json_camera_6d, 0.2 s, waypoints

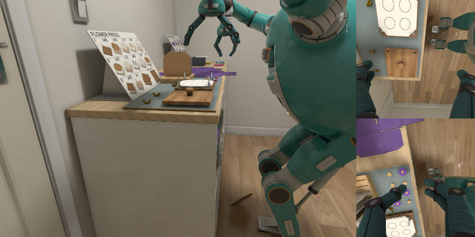R 254 -347 1145, 9 93 36, 94 4 -34, 36, tips 0 -27 146, 12 26 146, -12 26 146. L 117 -267 766, 4 94 33, 97 4 -23, 126, tips 0 91 135, 12 -89 137, -12 -90 136. Base. Camera 1016, -4 -94 -34
{"right": {"position": [0.254, -0.347, 1.145], "rotation": [0.331, -0.367, 0.869, 0.940, 0.043, -0.340], "gripper": 0.036, "thumb": [0.000, -0.027, 0.146], "index": [0.012, 0.026, 0.146], "middle": [-0.012, 0.026, 0.146]}, "left": {"position": [0.117, -0.267, 0.766], "rotation": [0.226, -0.332, 0.916, 0.973, 0.040, -0.226], "gripper": 0.126, "thumb": [0.000, 0.091, 0.135], "index": [0.012, -0.089, 0.137], "middle": [-0.012, -0.090, 0.136]}, "base": [0.000, 0.000, 0.000]}

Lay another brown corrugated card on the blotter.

{"right": {"position": [0.255, -0.342, 1.148], "rotation": [0.378, -0.335, 0.863, 0.921, 0.044, -0.387], "gripper": 0.036, "thumb": [0.000, -0.027, 0.145], "index": [0.012, 0.026, 0.146], "middle": [-0.012, 0.026, 0.146]}, "left": {"position": [0.117, -0.268, 0.766], "rotation": [0.226, -0.332, 0.916, 0.973, 0.040, -0.226], "gripper": 0.126, "thumb": [0.000, 0.091, 0.135], "index": [0.012, -0.089, 0.137], "middle": [-0.012, -0.091, 0.136]}, "base": [0.000, 0.000, 0.000]}
